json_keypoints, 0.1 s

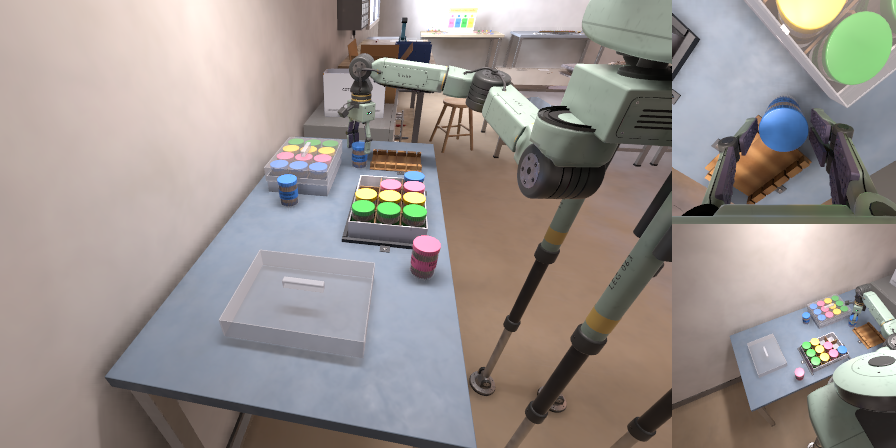R 672 -405 74, 0 0 -100, 73 -69 0, 66. Base. Camera 526 656 506, 18 -80 -58, -98 -21 -1
{"arm": {"points": [672.2, -404.8, 194.5, 640.8, -375.3, 74.5, 703.5, -434.5, 74.5]}, "base": [0.0, 0.0, 0.000]}

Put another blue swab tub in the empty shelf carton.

{"arm": {"points": [672.0, -404.7, 194.3, 645.9, -380.2, 74.2, 698.3, -429.8, 74.4]}, "base": [0.1, 0.0, 0.000]}
